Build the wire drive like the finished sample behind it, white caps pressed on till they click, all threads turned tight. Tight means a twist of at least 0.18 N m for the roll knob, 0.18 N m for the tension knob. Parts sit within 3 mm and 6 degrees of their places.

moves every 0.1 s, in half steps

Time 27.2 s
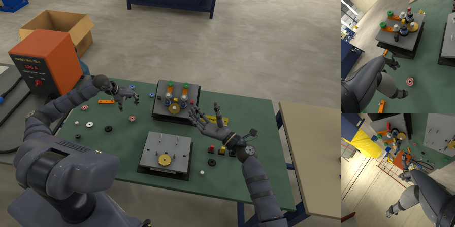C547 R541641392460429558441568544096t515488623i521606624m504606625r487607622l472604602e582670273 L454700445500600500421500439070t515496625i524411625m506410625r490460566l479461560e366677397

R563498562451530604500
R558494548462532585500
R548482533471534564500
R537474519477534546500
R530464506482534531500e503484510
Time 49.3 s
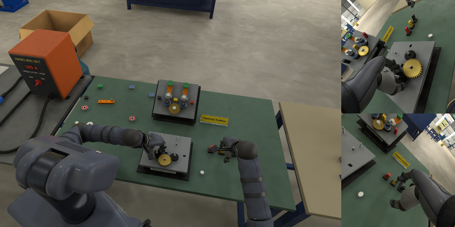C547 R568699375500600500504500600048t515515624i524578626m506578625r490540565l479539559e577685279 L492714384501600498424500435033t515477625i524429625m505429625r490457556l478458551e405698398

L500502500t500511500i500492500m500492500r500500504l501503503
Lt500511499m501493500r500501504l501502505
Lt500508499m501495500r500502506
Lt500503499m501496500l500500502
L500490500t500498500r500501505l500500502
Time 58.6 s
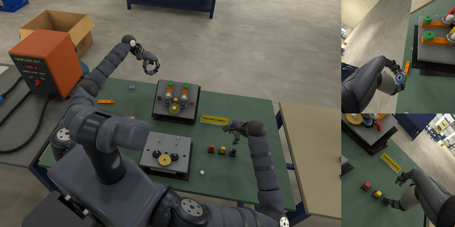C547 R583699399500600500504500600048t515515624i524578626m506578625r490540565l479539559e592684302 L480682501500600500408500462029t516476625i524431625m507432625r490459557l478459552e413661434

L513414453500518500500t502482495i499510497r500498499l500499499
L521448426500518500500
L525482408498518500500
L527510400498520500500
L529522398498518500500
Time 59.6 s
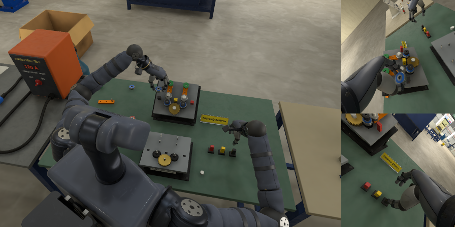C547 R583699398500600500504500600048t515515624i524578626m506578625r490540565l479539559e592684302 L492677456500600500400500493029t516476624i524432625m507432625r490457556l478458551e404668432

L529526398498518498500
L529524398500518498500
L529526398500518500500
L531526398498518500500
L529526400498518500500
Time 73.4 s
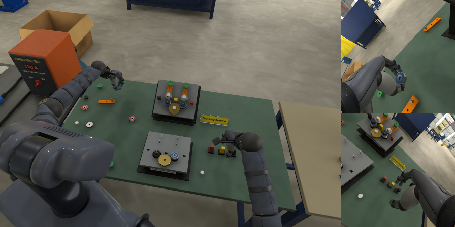C547 R567687375500600500504500600048t515515624i524578626m506578625r490540565l479539559e577672278 L430709495500600500459500409029t515476624i524432625m506433625r490458556l478458551e381665403

hold
hold
hold
hold
hold
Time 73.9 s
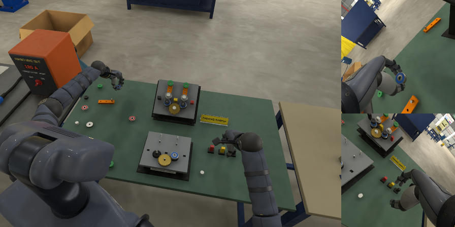C547 R567687375500600500504500600048t515515624i524578626m506578625r490540565l479539559e577672278 L430709495500600500459500409029t514476624i524432625m507433625r490457556l478458551e381665403

L511496479500502500500
L523496460500504500500
L532496444500508500500
L537492431500512500500
L544492419500518500500
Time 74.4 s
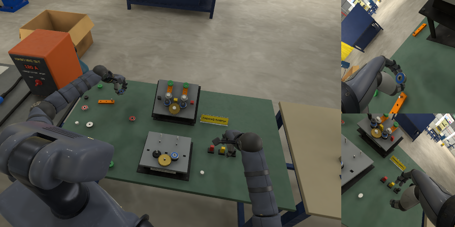C547 R567687374500600500504500600048t515515624i524578626m506578625r490540565l479539559e577672278 L437708482500600501453501412029t514476624i524432625m507433625r490457556l478458551e374666400

L550492410500520500500t503480495
L553492406498520500500
L555490404498520500500
L553490406498522500500
L553492406498522500500e492498497
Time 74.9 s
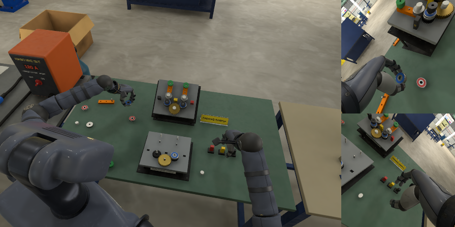C547 R567687374500600500504500600048t515515624i524578626m506578625r490540565l479539559e577671278 L450706459500600501439501421029t515477624i524432625m507433625r490457556l478458551e368667396

L553492406498520500500e496498498
L553490406498520500500
L555492406498522500500
L554492408500522500500
L554490408500520498500
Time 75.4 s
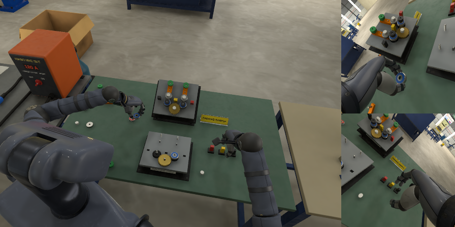C547 R567687374500600500504500600048t515515624i524578626m506578625r490540565l479539559e577671278 L466704432500600501423500436029t515477624i524432625m507433625r490457556l478458551e369668397

L553492406498520498500
L553492406498520500500
L553492406500520500500
L553490406500520500500
L553490406500522500500
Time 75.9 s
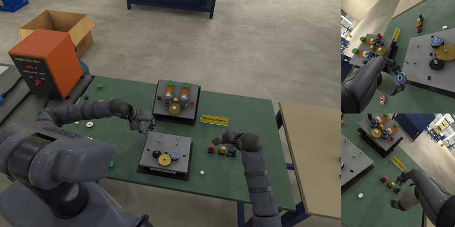C547 R567687374500600500504500600048t515515624i524578626m506578625r490540565l479539559e577671278 L479702409500600500414501449029t515477624i524432625m507433625r490457556l478458551e379674399

L552492408500520500500e559516512
L550494412498520500500e563512512
L545494423498516500500
L537498435500512500500
L525508454500508500500
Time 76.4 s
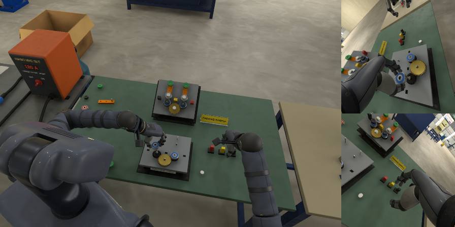C547 R567687374500600500504500600048t515515624i524578626m506578625r490540565l479539559e577672278 L492701386500600500407500464029t515477624i524432625m507433625r490457556l478458551e395678401

L514514473
L505512488
L502504496
hold
hold
L498500502
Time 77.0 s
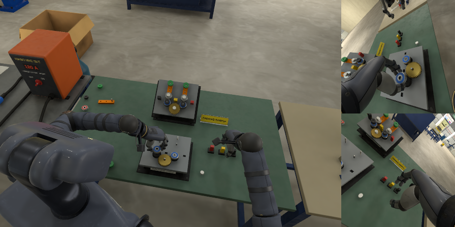C547 R567687374500600500504500600048t515515624i524578626m506578625r490540565l479539559e577672278 L493703383500600500406500465029t515477624i524432625m507433625r490457556l478458551e397680400

L496502504
L498506504
L500508502
L500508500
L500508500
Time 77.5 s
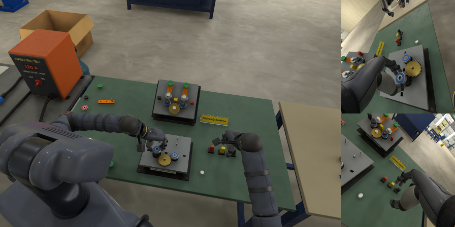C547 R567687374500600500504500600048t515515624i524578626m506578625r490540565l479539559e577672278 L493705384500600500406500465029t515477624i524432625m507433625r490457556l478458551e396680400

L498510500
L498514500
L500516500
L500516500
L500516498
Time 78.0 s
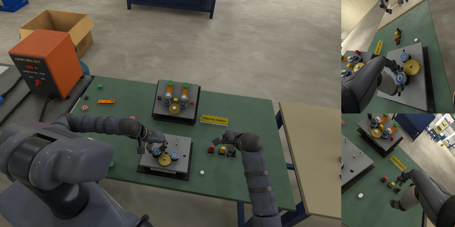C547 R567687374500600500504500600048t515515624i524578626m506578625r490540565l479539559e577672278 L493709384500600500406500465029t515477624i524432625m507433625r490457556l478458551e395682399

L500514500
L500512500
L500508500
L500504500
hold
Li497513497m500506498
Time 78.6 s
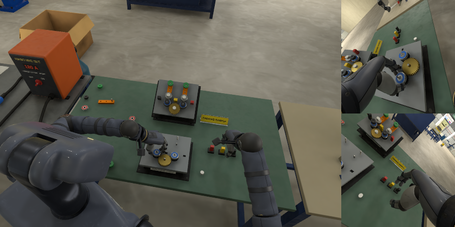C547 R567687374500600500504500600048t515515624i524578626m506578625r490540565l479539559e577672278 L493711384500600500406500465029t515477624i524432625m507433625r490457556l478458551e395683398

hold
Lt502485496i498510497m500505498
Lt501495499i500503499m500502499
Lt500501500i501499500m500499500
Lt500502500i501498500m500498500
Lt500503500i500497500m500497500
Lt500504500i500496500m500496500
Lt500507500i500492500m500491500r500502503l501502502
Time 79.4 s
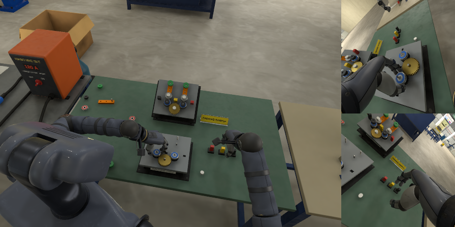C547 R567687374500600500504500600048t515515624i524578626m506578625r490540565l479539559e577672278 L493711384500600500406500465039t515482625i524427626m507428625r490457556l478458551e395683398

Lt500504500r500503504l500501503
Lr500502506l500501504
Ll500501503
R502502500 L500496500m499499500l501503504
R518508499500502500500 L498480500r500500502l501502503
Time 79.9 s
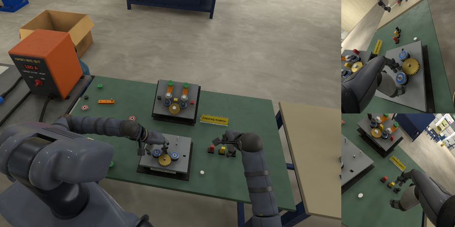C547 R568687374500600500504500600048t515515624i524578626m506578625r490540565l479539559e577672278 L493711384500600500406500465048t515485624i524422626m506422625r490460563l479461557e395683398

R538516497500504500500 L494462502r500500502
R558526494500508500500 L473462518500496500500i499500500r500500502l500500501
R570532493500514500500 L448476536500490500500r500500502l500500501
R576536495500518500500 L425494549500484500500
R576536495500518500500 L414506554500482500500l500499501
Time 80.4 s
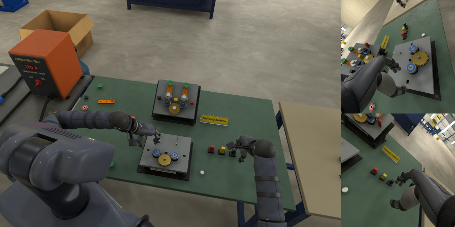C547 R585695373500600500515500599048t515515624i524578626m506578625r490540565l479539559e577672274 L481704392500600500410501457048t515485624i523422626m506421625r490460566l479462559e384678399

R570532493500514500500 L410514557500478500500e396462477
R558526494502510498500 L410516553500478500500
R532514496 L407516549500478500500
R510504499 L405516547500478500500
R500500500500500500500 L403518543500476500500
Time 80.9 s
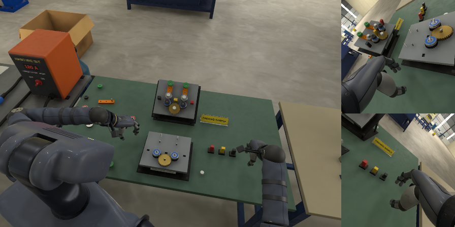C547 R595700372500600500521500598048t515515624i524578626m506578625r490540565l479539559e577673273 L456709406501600500420501440048t515485624i523422626m506421625r490460566l478461559e357666390

R498500500 L403518539500476500500
L400518533500476502500
L400516527500476502500
L397516523500476500500
L397518519500478500500
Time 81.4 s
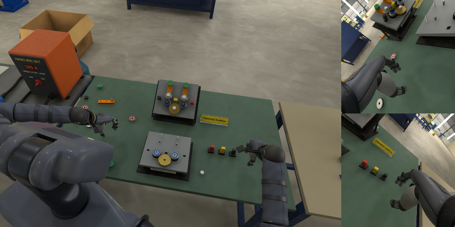C547 R595700372500600500521500598048t515515624i524578626m506578625r490540565l479539559e577673273 L429713414500600500436501424048t515485624i523422626m506421625r490460566l478461559e339644377

L395518514500478500500
L394516510500478500500
L396516505500476500500
L398516503498478502500e487446455
L404516501498480502500e489460459
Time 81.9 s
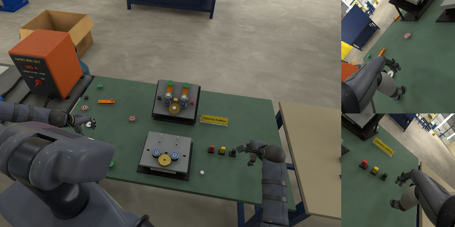C547 R595700372500600500521500598048t515515624i524578626m506578625r490540565l479539559e577673273 L401718416500600500452500412048t515485624i523422626m506421625r490460566l478461559e334622364

L416514500500482500500
L432512499500488500500
L448508498500494500500
L470504500
hold
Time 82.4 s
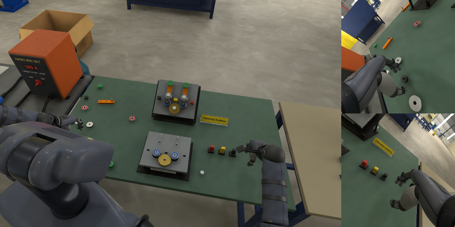C547 R595700372500600500521500598048t515515624i524578626m506578625r490540565l479539559e577673273 L387720416501600500459500409048t515485624i523422626m506421625r490460566l478461559e332616357

L500500500
hold
L500502500t500496500i500505500m500504500
L500512502t500495500m500505500
L502524504t500499500i500501500m501500500
L502530504t500494499i500503499m500502499r500500499
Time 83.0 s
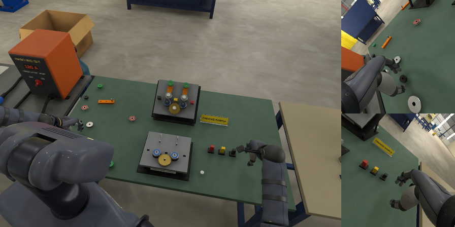C547 R595700372500600500521500598048t515515624i524578626m506578625r490540565l479539559e577673273 L387723416500600500459500409042t515482624i523425626m506424625r490460566l478461559e332618358

L502528502t500498500i500501500m500502500r500500501
L500522500t500495500i500504500m500503500r500500499
L500516500t500491498i500505499m500505499r500500497l501500497
Lt499501500i500499500m500500501r499500500l501500500
Lm500499500r500500501l500500501
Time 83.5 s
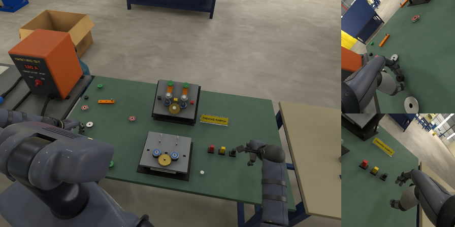C547 R595700372500600500521500598048t515515624i524578626m506578625r490540565l479539559e577673273 L387728416500600500459500409032t515476624i523429625m506428625r490460565l479461558e331623360

L500500500m500498501r500500502
hold
Lt500496500i500504500m500504500
Lt500495500i500505500m500505500
Lt500495500i500505500m500505500
Lt500496500i500505500m500505500
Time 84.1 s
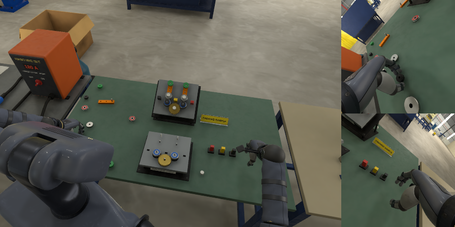C547 R595700372500600500521500598048t515515624i524578626m506578625r490540565l479539559e577673273 L387728416500600500459500409028t515474624i523431625m506431625r490460566l478461560e331623360

Lt500496500i500505500m500505500
Lt500496500i500505500m500505500
Lt500496500i500505500m500505500
Lt500499500i500501500m500501500
Lt501493498i500503499m500503498r500500499l501500499
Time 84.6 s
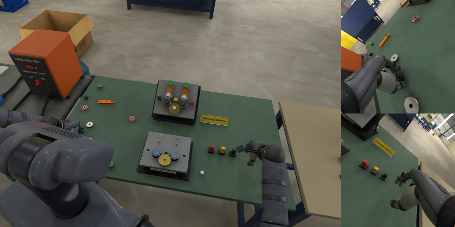C547 R595700372500600500521500598048t515515624i524578626m506578625r490540565l479539559e577673273 L387728416500600500459500409021t515472625i524436626m506437626r490460566l478461560e331623360

Lt501487496i499505498m500505497r500500497l501500497
L502498500t502484495i499508497m500507497
L512486501r500500497l501500497
L528474504t501488497i499508498r500500497l501500498
L553474508500494502500t501490497i499507498m499505498l500500498
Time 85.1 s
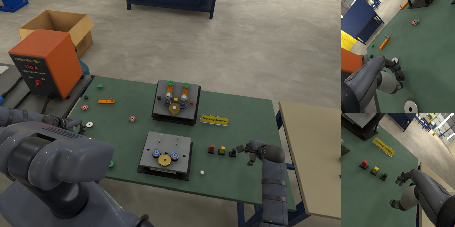C547 R595700372500600500521500598048t515515624i524578626m506578625r490540565l479539559e577673273 L391724417500600500460500408018t515470624i524437625m507437625r490460561l479461555e332622361

L575478511500490500500r500500497l500500498
L591480512500486500500t501489497l500500498
L601480513500484500500t501489497r500499497l500499498
L607480510500482500500l500499498
L607480508500482500500t501488497m500505498
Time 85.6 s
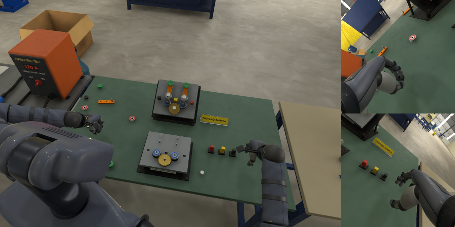C547 R595700372500600500521500598048t515515624i524578626m506578625r490540565l479539559e577673273 L414720420500600500472500404018t515470624i524437625m506438625r490459558l479460553e336639373

L608480502500482500500t501486496i499508498m500506498r500499499l500499499
L608480500500480500500t501485496m500507498l500499499
L606480496500480502500t501486496m500506498r499499499
L606478490500480502500t501485496m500507498r499499499l500499499
L605478482500480502500i498509497e623572559
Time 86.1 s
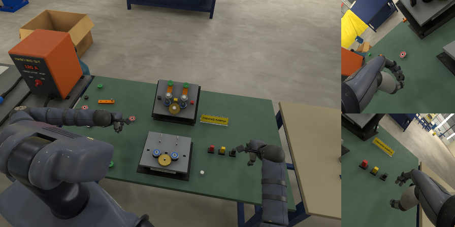C547 R595700372500600500521500598048t515515624i524578626m506578625r490540565l479539559e577673273 L446714419500600499491499400017t515470624i524437625m506438625r490458556l478458551e359665391

L605480476502480500500r500498499e630558551
L604480470502480500500e635550540
L602480465500482500500t501487497i499507498m500505498e638540528
L595480461500482502500t501485496i499508498e632518523
L591482455500482500500t501486496e625462535
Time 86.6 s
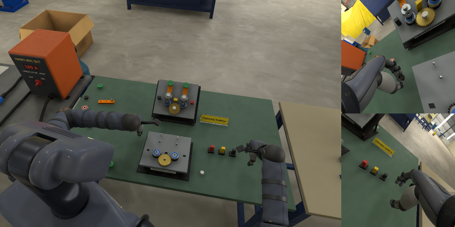C547 R595700372500600500521500598048t515515624i524578626m506578625r490540565l479539559e577673273 L473708410500600500509500400018t515470624i524437626m506438626r490457556l478458551e395677401

L589482450500482500500t501485495m500506497e623410543
L588478448500482500500e627396531
L588478444500482500500e629406509
L586480438498482500500e626418491
L584480436498482500500e621434475
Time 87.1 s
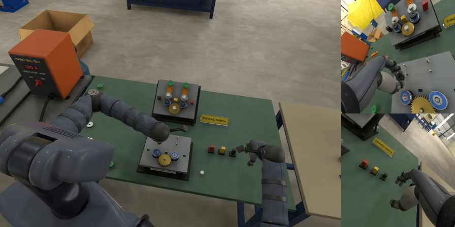C547 R595700372500600500521500598048t515515624i524578626m506578625r490540565l479539559e577673273 L496703395500600500526500403017t515470624i524437626m507438625r490457556l478458551e428653407

L580480436500482500500e612448464
L572484443500484500500e595462459
L561490450498488500500e577460460
L543500463e556462468
L526510478e531474480
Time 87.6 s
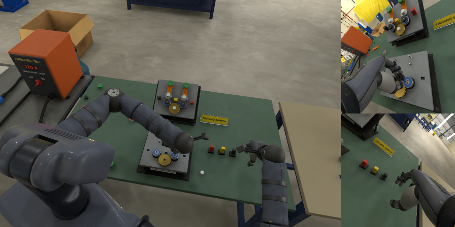C547 R595700372500600500521500598048t515515624i524578626m506578625r490540565l479539559e577674273 L512701382499600500536501407017t515470624i524437626m507438625r490457556l478458551e452642396

L513510489500500498500t501487497e515486491
Lt501490498i499507498m500504499
hold
Lt501489497i499506498
hold
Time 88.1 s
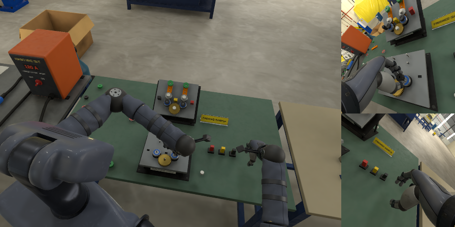C547 R595700372500600500521500598048t515515624i524578626m506578625r490540565l479539559e577673273 L513702381500600500536500407018t515470624i524437626m507437626r490457556l478458551e454640395

L498500498500500498500
Re500500502 L496500496502500496500e500488500
L498502496e502478498
L500504498e502480498
L500508500
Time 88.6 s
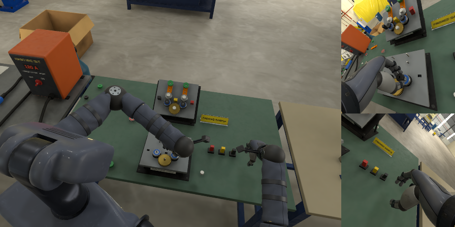C547 R595700372500600500521500598048t515515624i524578626m506578625r490540565l479539559e577673273 L513703380502600501536500407018t515470624i524437626m507437626r490457556l478458551e455637395

L500508500
L498512500
L498516500t501488497i499508498m499505498
L500514502t501489497i499507498
L500508500
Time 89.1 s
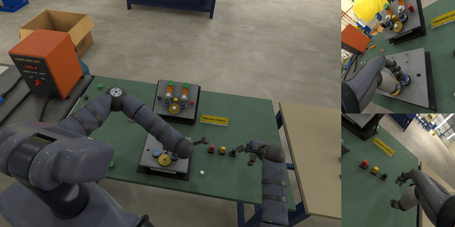C547 R595700372500600500521500598048t515515624i524578626m506578625r490540565l479539559e577673273 L513706380502600501536500407018t515471624i524437625m506438625r490457556l478458551e455638395

L500504500
Lt502487496
Lt501489497
Lt501488496
Lt501489497i499506498
Lt501495499i499502499m500502499
Lt500501500i500499500m500499500
Lt500502500i500498500m500498500
Lt500503500i500497500m500497500
L498502500t500504500i500496500m500496500
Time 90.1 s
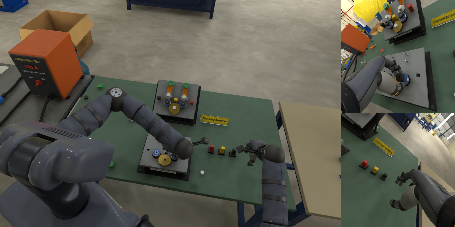C547 R595700372500600500521500598048t515515624i524578626m506578625r490540565l479539559e577673273 L513706380502600501536500407024t515474624i524434625m506435625r490457556l478458551e455639395

Lt500509500i500490500m500489500r500502504l500502503
Lt500516500i500483500m500482500r500501503l500501503
Li500485500m500484500r500502507l501502506
Lr500501504l501501503
Lr500500504l500500503
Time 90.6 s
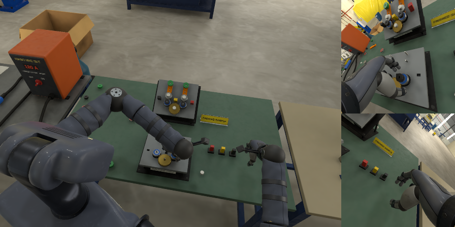C547 R595700372500600500521500598048t515515624i524578626m506578625r490540565l479539559e577673273 L513707380502600501536500407059t514490624i524416625m506416625r490459563l478460556e455639395

Lr500500502l500500502
Lr500500502
Lr500500502
L498500502r500500502l501500501
L481500519500500502500r500501501
L461500541498500504500r500501501
L459500549l500501501
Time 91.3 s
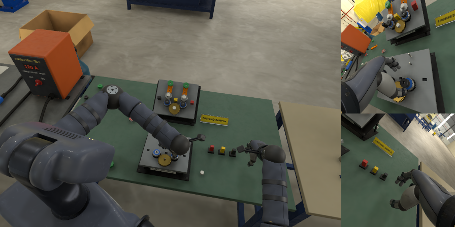C547 R595700372500600500521500598048t515515624i524578626m506578625r490540565l479539559e577673273 L509707384500600500536500407060t514491624i524416625m506416625r490460566l479460559e451638398

L473500544
L497500542t502496500e483488509
L519500539t504495500
L537498519
L546498495t506499501
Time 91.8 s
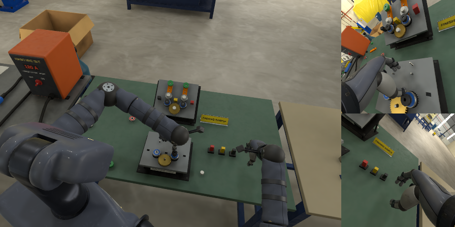C547 R595700372500600500521500598048t515515624i524578626m506578625r490540565l479539559e577673273 L510706394500600500536500407056t515487624i524416625m506416625r490460566l479461560e447637400

L534502471t502502501
L515502459
L491500461t498505500
L474500470t496506500
L465500486t493506499
